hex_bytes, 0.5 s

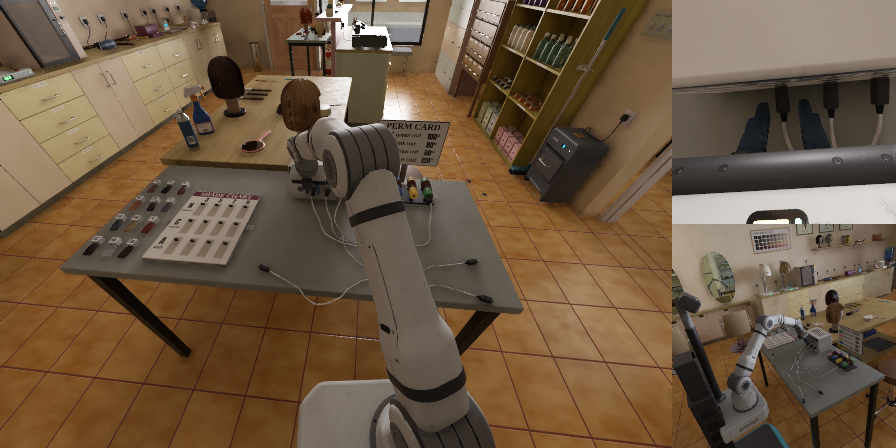R -83 543 737, 5 93 37, 99 -1 -11, 29. Base. Camera 609, 0 69 72, 100 0 0

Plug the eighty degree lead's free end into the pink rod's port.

5DDB245C07317DFA31BD4800800800
